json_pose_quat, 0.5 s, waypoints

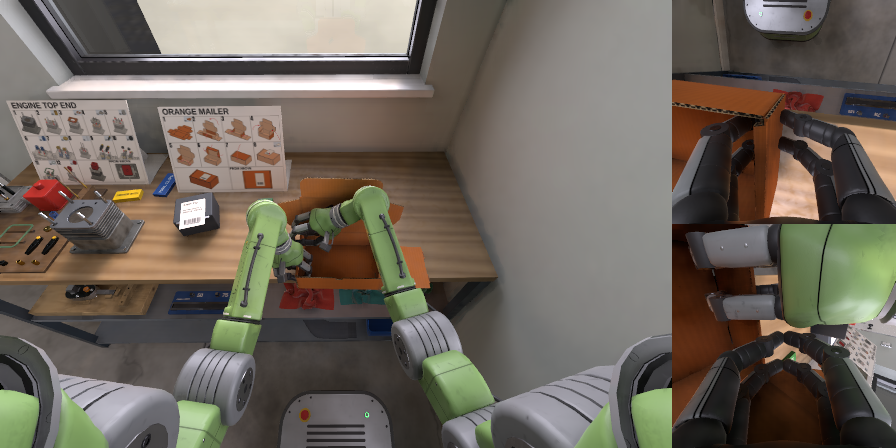R 540 112 961, 9 77 -64, 0 64 77, 0, tips 18 -6 146, 18 7 146, -18 5 146, -18 -8 146. L 462 115 881, 0 -14 -99, -5 99 -14, 2, tips 18 1 138, 18 -17 143, -18 -19 143, -18 -1 142. Base. Head 0 52. Camera 108 0 1566, 62 0 -79, 0 -100 0
{"right": {"position": [0.540, 0.112, 0.961], "rotation": [0.041, 0.021, 0.904, 0.424], "gripper": 0.000, "thumb": [0.018, -0.006, 0.146], "index": [0.018, 0.007, 0.146], "middle": [-0.018, 0.005, 0.146], "ring": [-0.018, -0.008, 0.146]}, "left": {"position": [0.462, 0.115, 0.881], "rotation": [0.003, 0.025, -0.997, 0.071], "gripper": 0.002, "thumb": [0.018, 0.001, 0.138], "index": [0.018, -0.017, 0.143], "middle": [-0.018, -0.019, 0.143], "ring": [-0.018, -0.001, 0.142]}, "base": [0.000, 0.000, 0.000], "head": [-0.002, 0.906]}

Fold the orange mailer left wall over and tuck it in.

{"right": {"position": [0.542, 0.101, 0.926], "rotation": [0.044, 0.028, 0.904, 0.423], "thumb": [0.019, 0.009, 0.138], "index": [0.018, -0.014, 0.133], "middle": [-0.018, -0.015, 0.133], "ring": [-0.018, 0.012, 0.134]}, "left": {"position": [0.461, 0.115, 0.881], "rotation": [0.002, 0.025, -0.997, 0.073], "gripper": 0.000, "thumb": [0.018, -0.006, 0.134], "index": [0.018, 0.009, 0.129], "middle": [-0.018, 0.011, 0.127], "ring": [-0.018, -0.030, 0.120]}}
